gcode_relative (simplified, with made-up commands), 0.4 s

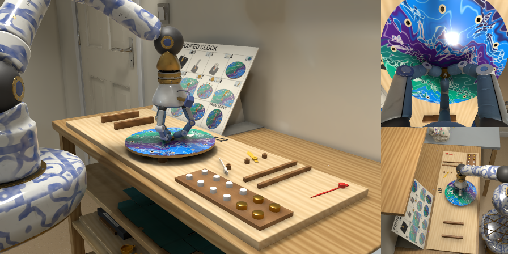R 470 22 48, 0 0 -100, -85 52 0, 17, tips 0 -15 132, 16 6 132, -15 9 132. Base. Camera -52 -783 355, 57 78 -28, 81 -59 -1

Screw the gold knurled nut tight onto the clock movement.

G91 G1 X-0.1 Y-0.2 Z-0.8 A0.5 B0.2 C35.2 S24.1
M100 (thumb) 0.0 -5.3 0.7
M100 (index) 7.7 2.7 2.5
M100 (middle) -6.9 4.3 2.3
